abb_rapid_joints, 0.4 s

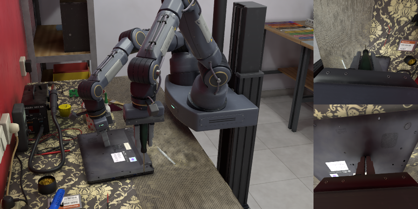R joints -37 90 6 35 -14 78 42, 480 206 36, -21 -1 -98, 6 -100 0, 4. L joints -5 31 -60 88 16 60 37, 397 507 194, 0 0 -100, 100 1 0, 26. Torso joints 498. Base. Camera 588 1452 747, -22 -89 -41, -97 23 1
T_ROB_R: MoveAbsJ [-36.7,90.2,5.8,34.9,-14.4,77.9,42.2], vmax, fine, tool0;
T_ROB_R: g_MoveTo 3.8;
T_ROB_L: MoveAbsJ [-4.8,31.1,-60.2,88.1,15.5,60.0,36.5], vmax, fine, tool0;
T_ROB_L: g_MoveTo 26.2;
Set_torso [497.7];
Set_base [0.0,0.0,0.0];

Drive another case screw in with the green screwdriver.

T_ROB_R: MoveAbsJ [-36.7,90.1,5.8,35.2,-14.4,77.8,42.2], vmax, fine, tool0;
T_ROB_R: g_MoveTo 8.8;
T_ROB_L: g_MoveTo 0.0;
Set_base [-0.1,0.0,0.0];
